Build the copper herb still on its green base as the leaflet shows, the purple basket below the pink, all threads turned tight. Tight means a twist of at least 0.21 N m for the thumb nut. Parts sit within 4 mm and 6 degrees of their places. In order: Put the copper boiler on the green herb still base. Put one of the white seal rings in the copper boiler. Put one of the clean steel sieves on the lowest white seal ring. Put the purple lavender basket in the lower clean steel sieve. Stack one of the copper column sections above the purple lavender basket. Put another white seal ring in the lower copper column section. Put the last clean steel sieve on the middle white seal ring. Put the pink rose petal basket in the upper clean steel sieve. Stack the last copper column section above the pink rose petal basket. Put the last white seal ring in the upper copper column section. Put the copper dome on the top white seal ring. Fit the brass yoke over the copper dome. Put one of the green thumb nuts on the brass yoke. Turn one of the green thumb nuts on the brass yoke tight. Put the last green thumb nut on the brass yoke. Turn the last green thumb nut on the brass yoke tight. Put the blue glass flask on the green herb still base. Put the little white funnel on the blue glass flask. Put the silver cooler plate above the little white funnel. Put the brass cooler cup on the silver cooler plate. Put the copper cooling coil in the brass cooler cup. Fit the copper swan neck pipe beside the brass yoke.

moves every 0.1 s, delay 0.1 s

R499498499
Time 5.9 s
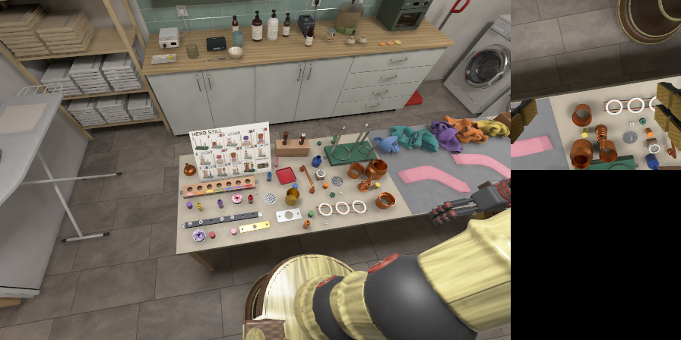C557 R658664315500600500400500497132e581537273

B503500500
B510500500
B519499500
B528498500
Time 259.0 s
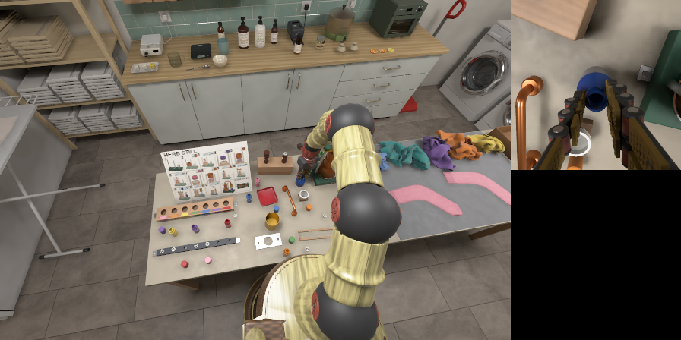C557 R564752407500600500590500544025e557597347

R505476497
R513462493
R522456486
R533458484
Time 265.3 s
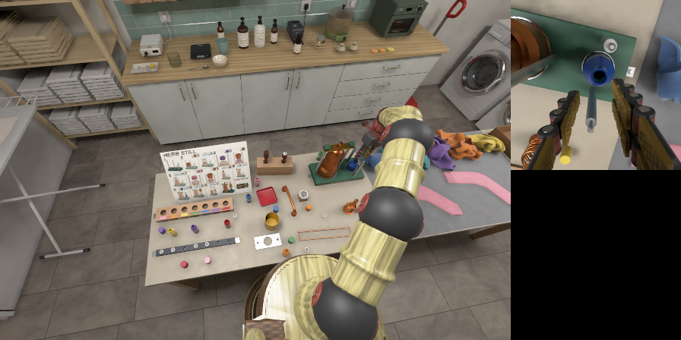C557 R639726421501600501591499541040e594599341

R467494463499499500523
R456505464
R451511469
R449515473
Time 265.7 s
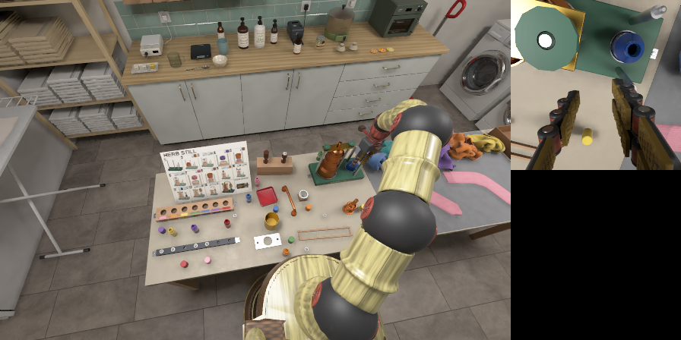C557 R625725407501600501591499542042e586586336

R448515476
R448514477500499501500
R447515478
R447514479
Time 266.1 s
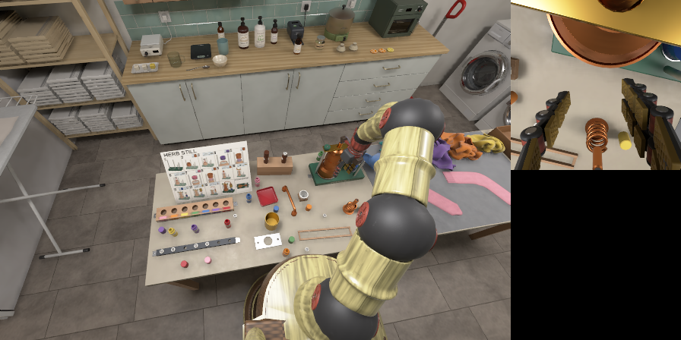C557 R604732398501600501591499542063e577582335

R446515479
R448518480
R450522480499499500500
R452524481
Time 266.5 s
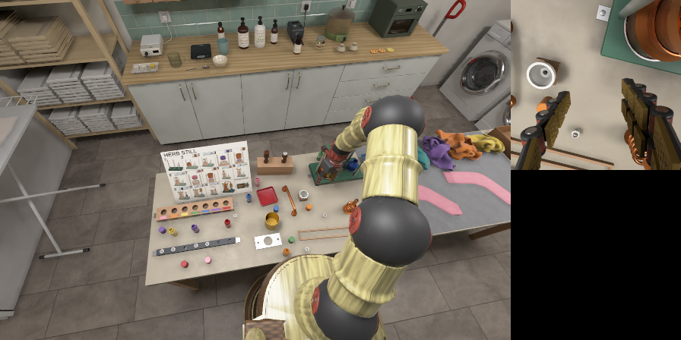C557 R583740390501600500590499543063e566582337

R456523483500499501500
R468520487
R481515492
R493508496
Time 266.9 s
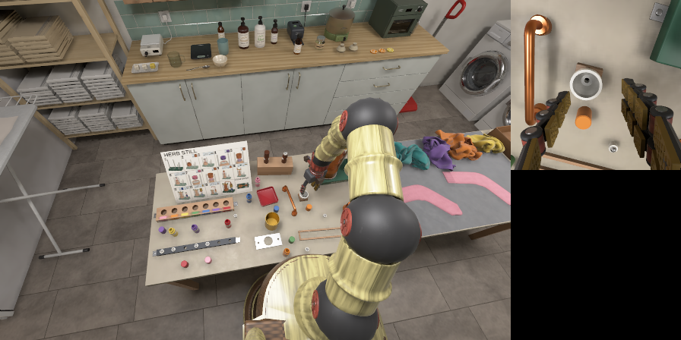C557 R567749384501600500590499544063e559587339

R499502498
R501499499
hold
hold
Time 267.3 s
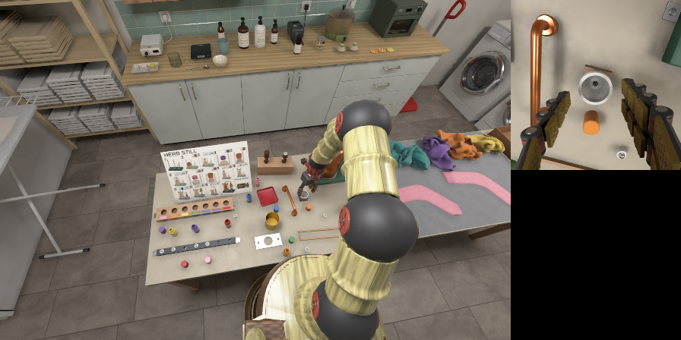C557 R566751384500600500590500544063e559587339

hold
hold
R501499499
hold
hold
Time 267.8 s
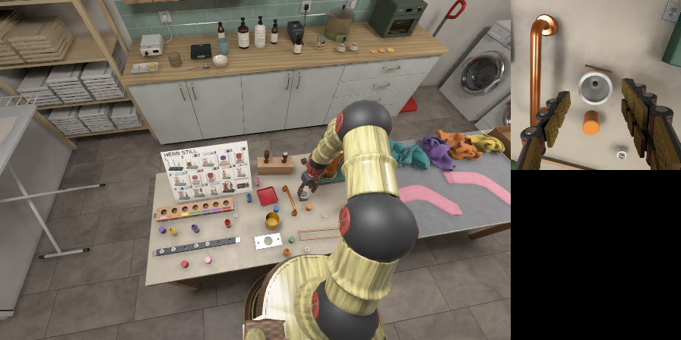C557 R566751384500600500590500544063e559587339

hold
R499505500
R499513500
R499516500
R500513500
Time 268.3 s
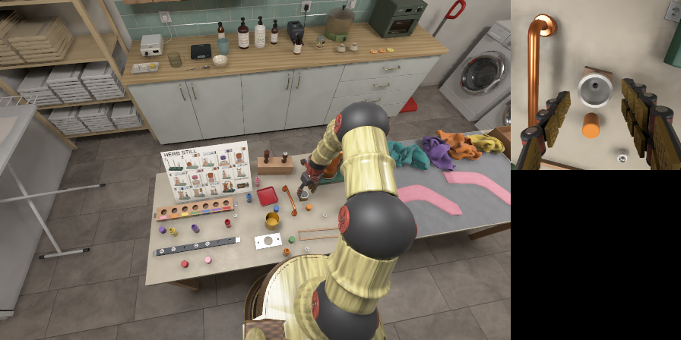C557 R566755384500600500590500544063e559591342

R500509499
R500506498
R500503498
hold
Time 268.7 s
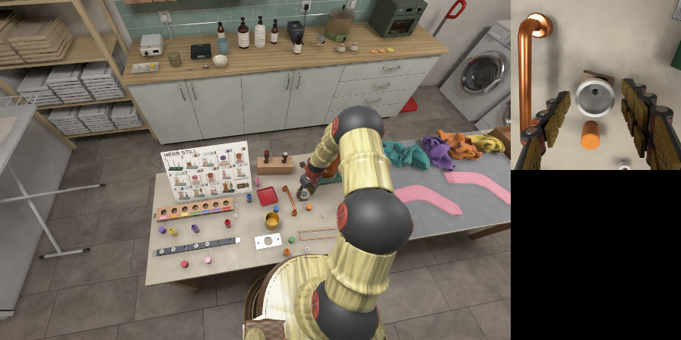C557 R566759384500600500590500544063e559594343

hold
R500498499500500500472
hold
hold
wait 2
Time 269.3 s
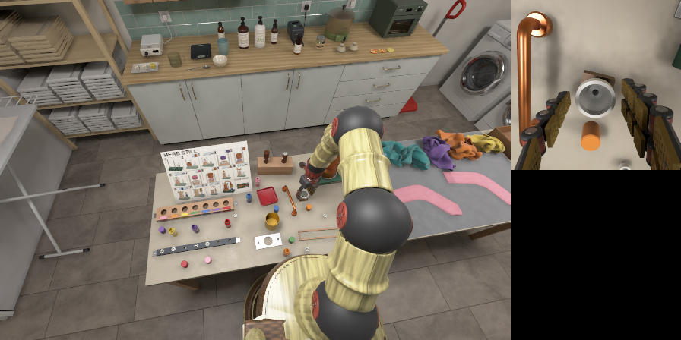C557 R566760384500600500590500544059e559594343

hold
hold
hold
hold
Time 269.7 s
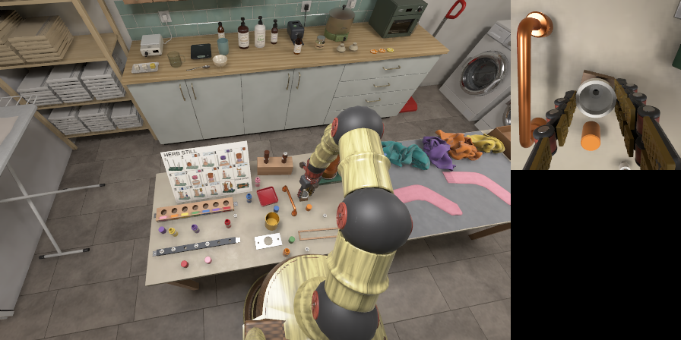C557 R566759384500600500590500544046e559594343

hold
hold
hold
R500488499
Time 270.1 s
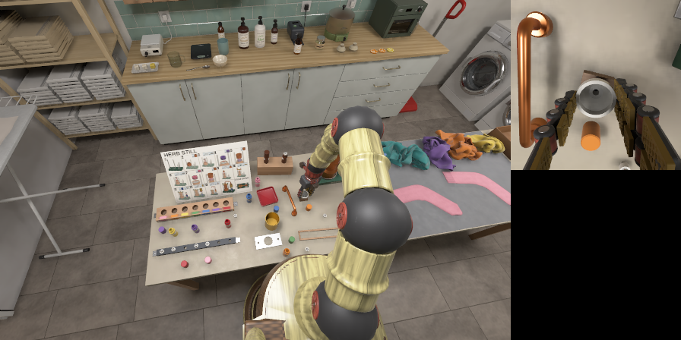C557 R566759384500600500590500544045e559594343

R502477500
R508465502
R517460504
R529461508500499500500
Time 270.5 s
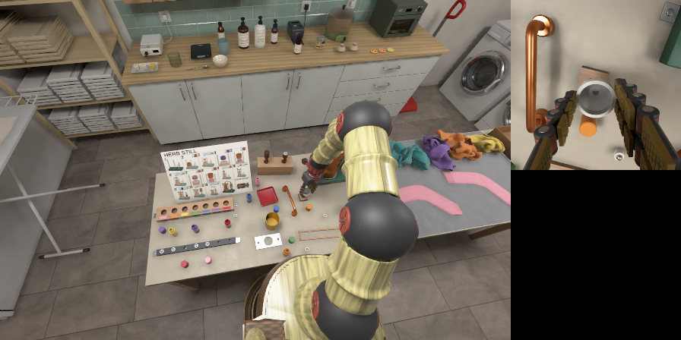C557 R569747385500600501590500544045e561585338

R539467511
R547476513499499500500
R551481515
R552484516500498500500
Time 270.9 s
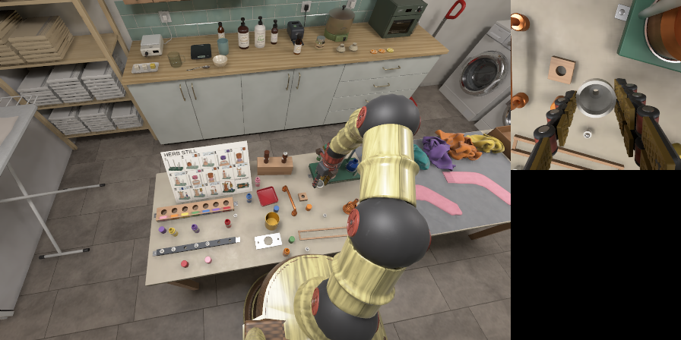C557 R587737391500600500589501545045e570580335

R551484517
R550483518
R549482520500499499500
R548482523500498499500
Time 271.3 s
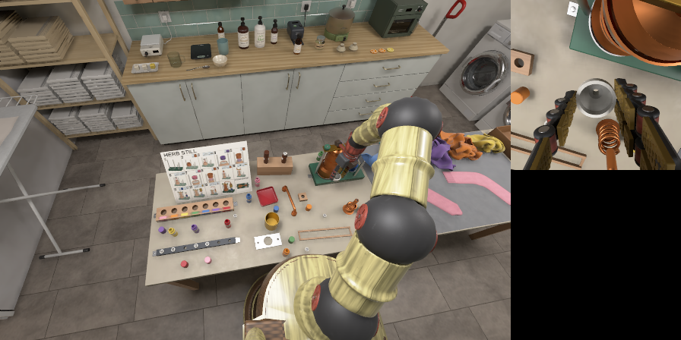C557 R608730398499600500588501547045e581582335

R546483526
R543483530501499499500
R540484534501499499500
R535489537
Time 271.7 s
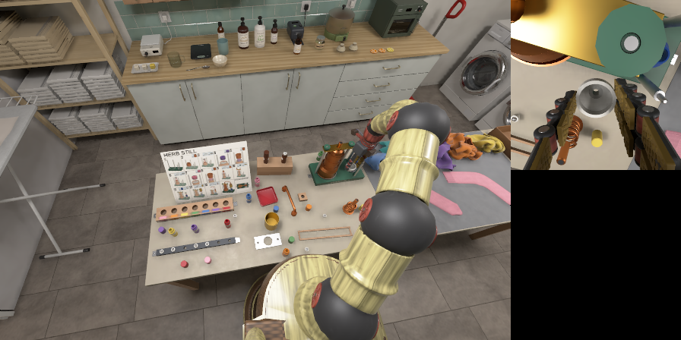C557 R626724411499600500587501548045e589589338

R530497537
R524507533
R519514527
R512517517
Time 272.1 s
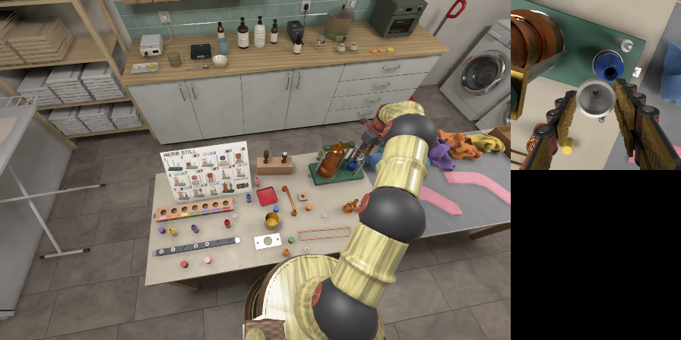C557 R637727425499600499587501549045e594605344

R507515509
R502508502
R499502499
hold
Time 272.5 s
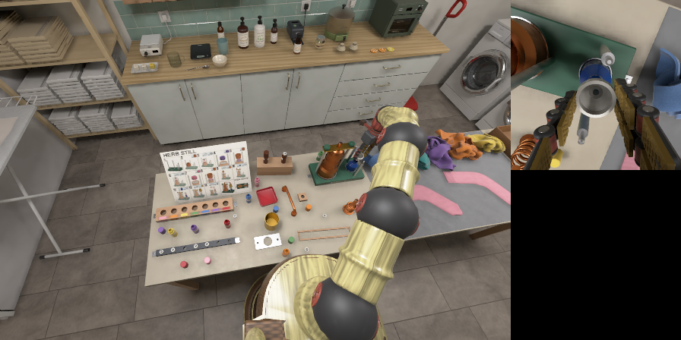C557 R640731427500600500587500549045e595611345

hold
hold
hold
hold
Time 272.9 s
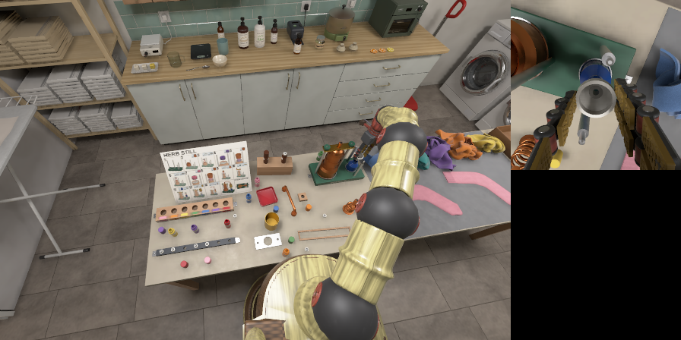C557 R640731427500600500587500549045e595611346

hold
R498497498
hold
hold
hold
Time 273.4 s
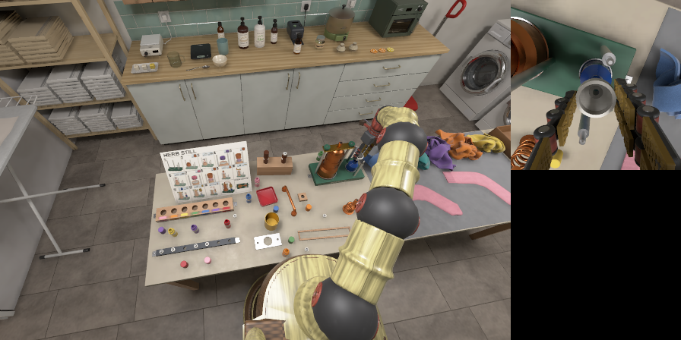C557 R639731427500600500587500549045e595611346

R499502499
R498505498
R498509498
R499510499500500499500
R499509498
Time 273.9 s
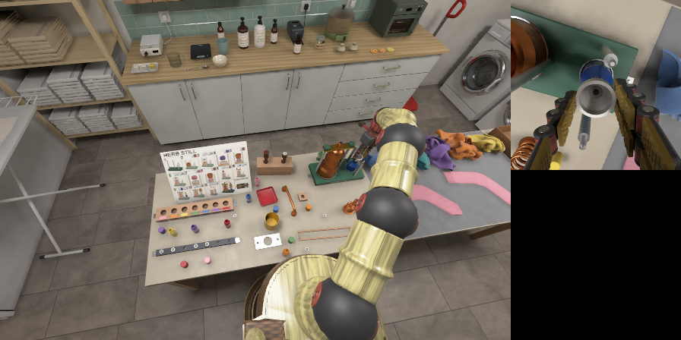C557 R639735427500600500587500549045e595614346

R499506499
R499502498
hold
hold
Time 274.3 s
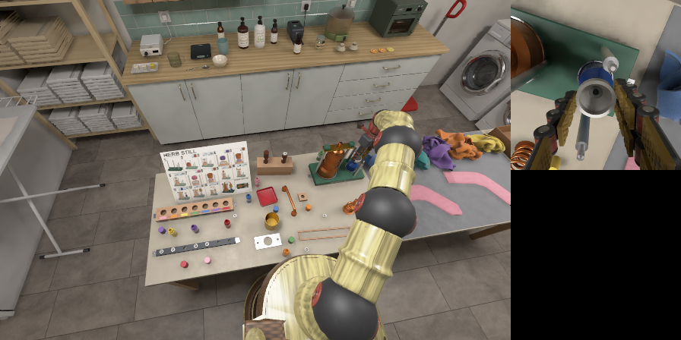C557 R639737428501600500587499549045e596615347

R499500498500500500515
hold
hold
hold
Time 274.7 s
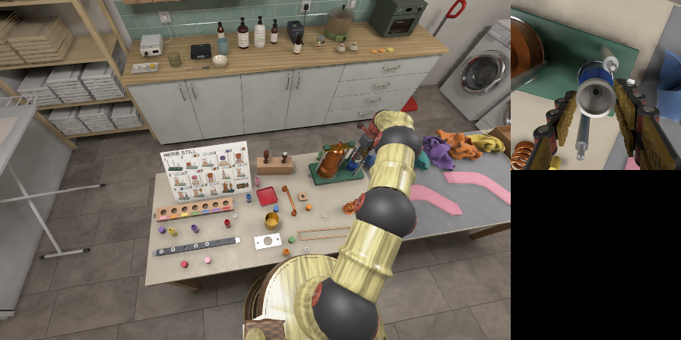C557 R639737428500600500587500549050e596615347

hold
R498497498
hold
hold
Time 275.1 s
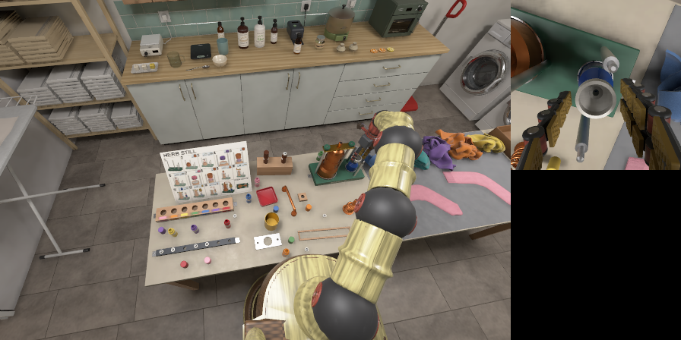C557 R639738427500600500587500549060e595615346

hold
hold
R499488499
R498477498
R495467493
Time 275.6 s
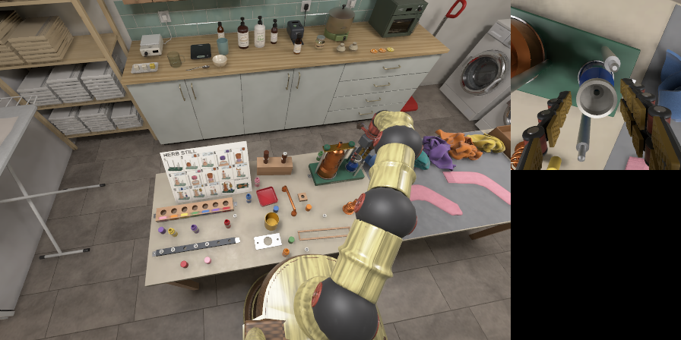C557 R639735427500600500587500549060e595612346

R489467485
R483473477
R477482470500499500500
R470492463499495501500
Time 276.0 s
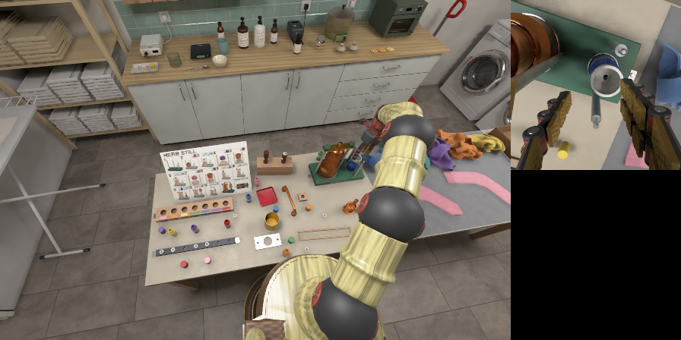C557 R634724421501600501587499549060e591596341

R464497460499491501515
R459501459499488500500
R457502460499487500500
R456503461499487501500
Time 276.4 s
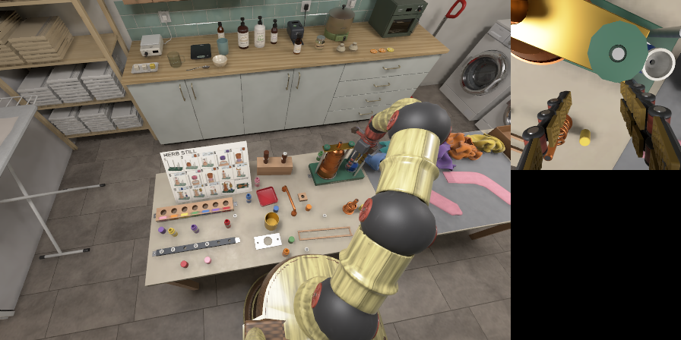C557 R619724405501600501580499560060e584582334

R455503462499487501500
R455503463499487501500
R454503464499487500500
R454503465500487500500
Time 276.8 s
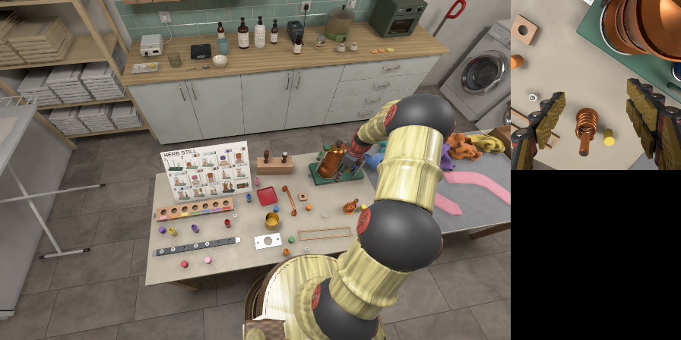C557 R601726390501600500567499574075e575574329

R453503465500487501500
R453503465499487501500
R454503465499487501500
R454503466499487501500
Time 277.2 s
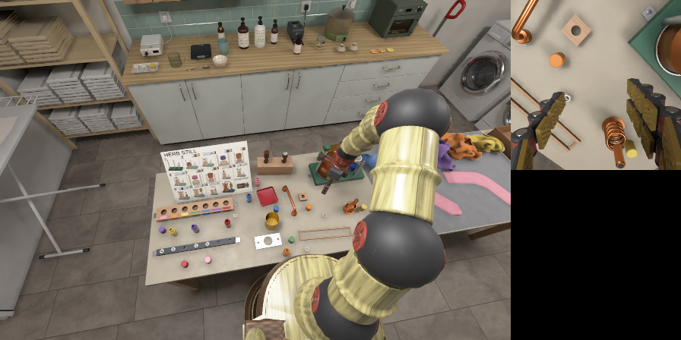C557 R582728377501600501552499585076e565568324

R454503465499487501500
R454503465499487501500
R454503465500487501500
R454503465500487501500
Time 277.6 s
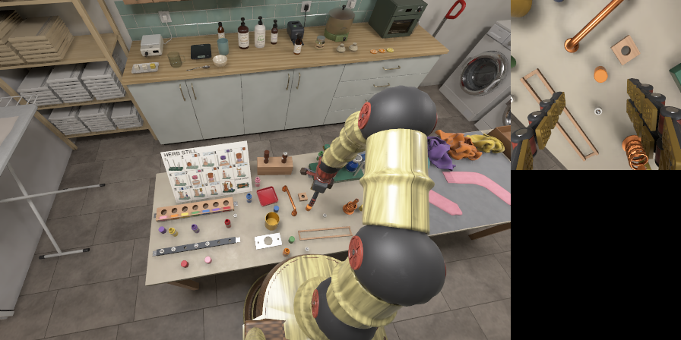C557 R563730363501600500535500594075e555565320

R454503465500487501500
R454504466499488501500
R455504466499488501500
R455504466500487501500
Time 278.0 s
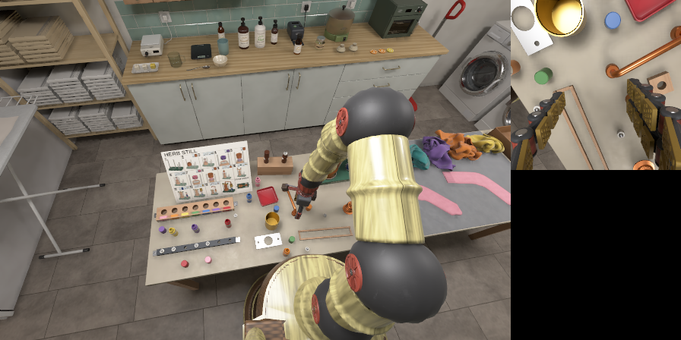C557 R544732349501600500517500598075e543563317

R455503466500487501500
R455503465499487501500
R455503467500487501500
R458507467499488501500
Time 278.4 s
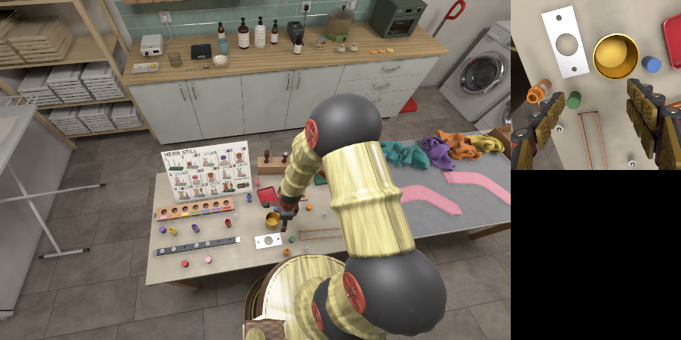C557 R525734335501600500498500600075e529563312

R463511471500489501500
R473523479499492501500
R484535487500495501500
R494545494
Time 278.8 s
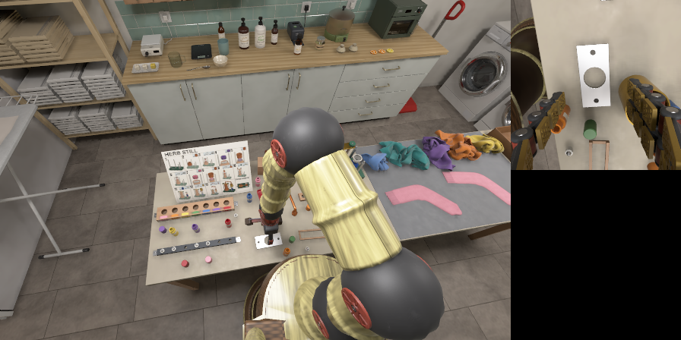C557 R512741326501600500484500599075e517571313

R499547498
R501538499
R501525499
R501511499
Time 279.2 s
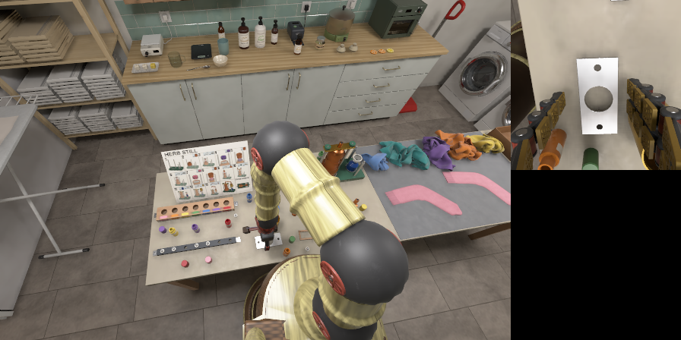C557 R511759324501600500483501599076e512586321

R502503499
Re518505468
Re518504468
R500499500e517504468
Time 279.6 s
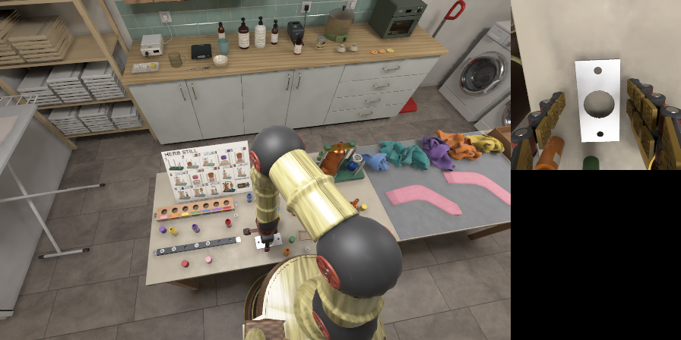C557 R511761324500600500483500599075e512587322

Re517504468
hold
hold
R500501500
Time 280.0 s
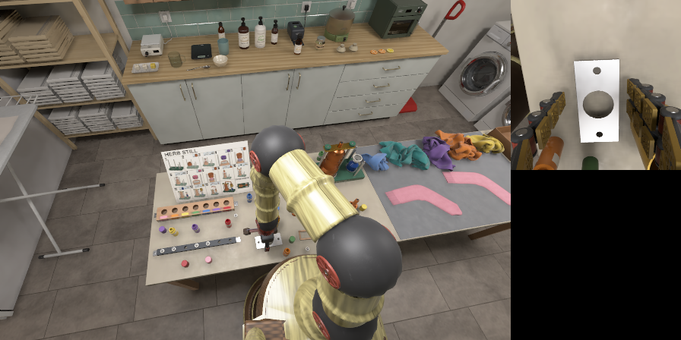C557 R511761324500600500483500599075e512588322

R499504501
R499507501500501500500
R499509500
R500510499
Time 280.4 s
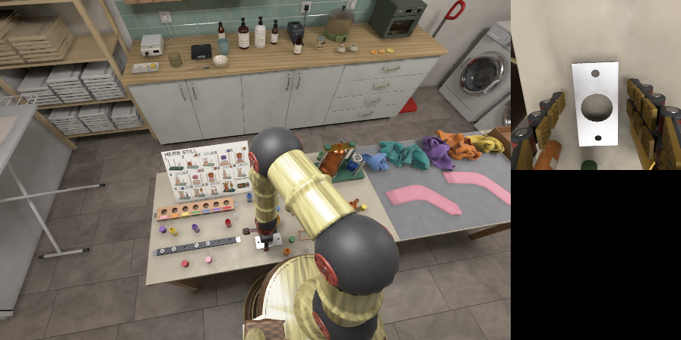C557 R510763325501600500484500599075e510591323

R500510499
R501506499
hold
R501498500500500501500
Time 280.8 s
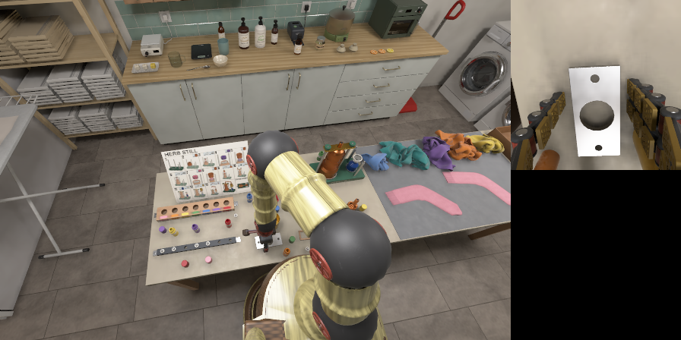C557 R510767325501600500484500599075e510594324

R501498500500500501472
R501498500500500500500
hold
hold
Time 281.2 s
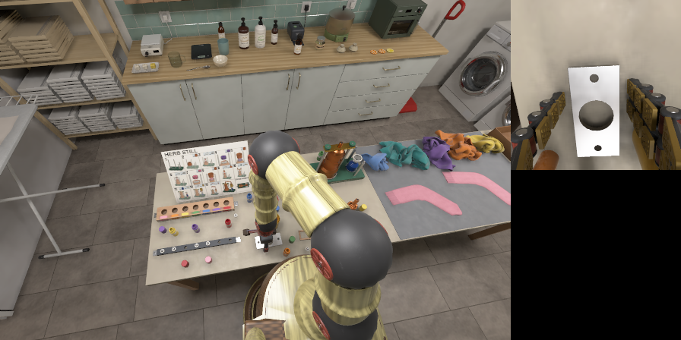C557 R510767325500600500484500599075e510594324

hold
hold
hold
hold
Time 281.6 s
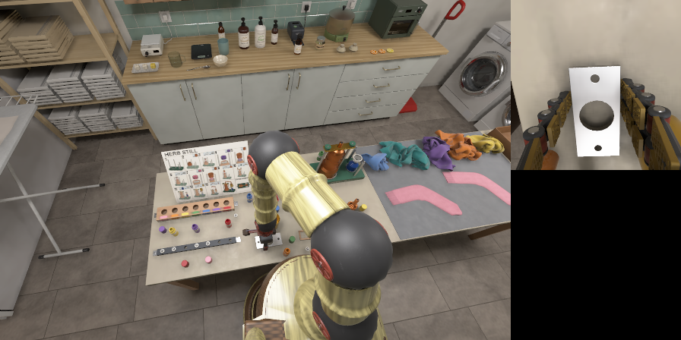C557 R510767325500600500484500599060e510594324

hold
hold
hold
hold
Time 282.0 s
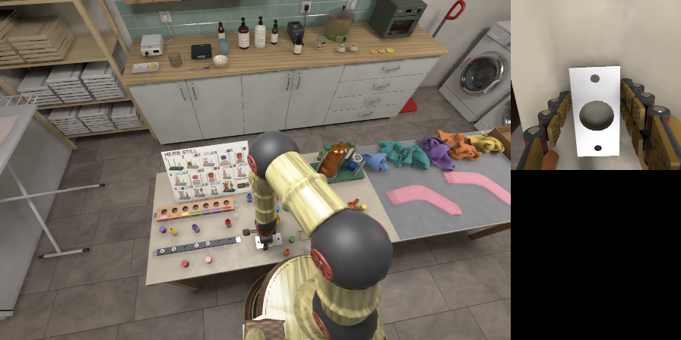C557 R510767325500600500484500599059e510594324

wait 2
R502499499
hold
R502499499
hold
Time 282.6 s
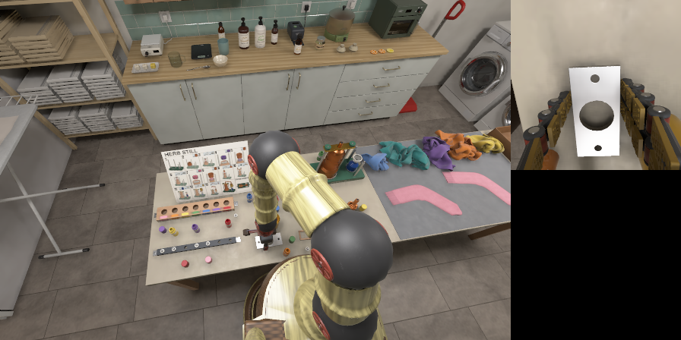C557 R510767325500600500484500599059e511594324

hold
R501489499
R501477499
R500462500
R501452500
